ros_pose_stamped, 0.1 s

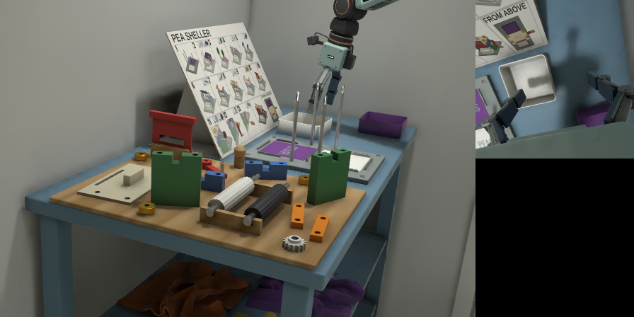R 631 -383 918, 18 -4 -98, -16 -99 1, 138. Base. Camera 425 1176 1262, 25 -92 -31, -96 -28 6
pose: {position: {x: 0.6315, y: -0.3826, z: 0.9183}, orientation: {x: 0.992, y: -0.079, z: 0.093, w: 0.012}}
gripper: {position: 0.1380}
base: {forward: 0.0000, left: 0.0000, turn_left: 0.000}

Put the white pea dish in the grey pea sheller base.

pose: {position: {x: 0.6374, y: -0.3699, z: 0.9193}, orientation: {x: 0.994, y: -0.079, z: 0.076, w: 0.010}}
